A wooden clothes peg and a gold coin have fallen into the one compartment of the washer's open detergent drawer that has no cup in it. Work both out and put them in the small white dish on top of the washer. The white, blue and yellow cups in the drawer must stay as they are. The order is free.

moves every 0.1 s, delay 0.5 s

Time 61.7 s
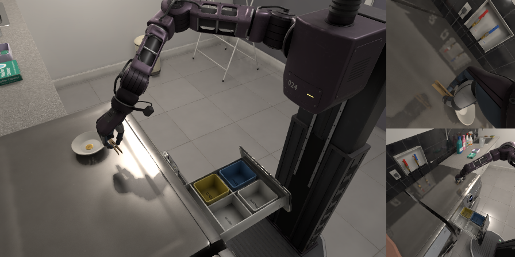C541 R437646403495600507422500437003t512528604i514549604m506537556r492535550l482534545e487575470

R493510505
R498505501500499500500
R501500500
hold
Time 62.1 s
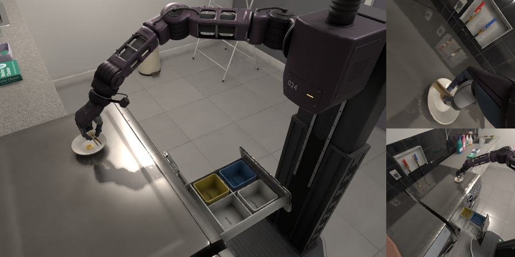C541 R420648413495600506424500435003t512528604i514549604m506537556r492535550l482534545e486581470

R502499500
hold
R502504499
R502508499
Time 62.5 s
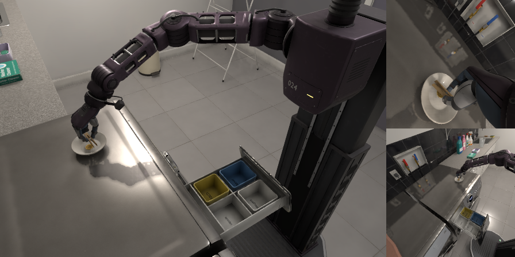C541 R417651415495600507425500434003t512528604i514549604m506537556r492535550l482534545e486586467

R501510499
R501509500
R502508500
R502506500
hold
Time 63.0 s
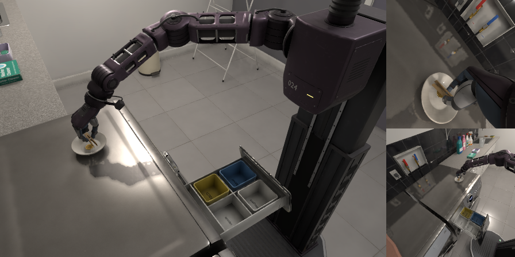C541 R417652415495600507425500434003t512528604i514549604m506537556r492535550l482534545e486586467

hold
hold
Rt501502500i500498500
Rt500501500i500501500
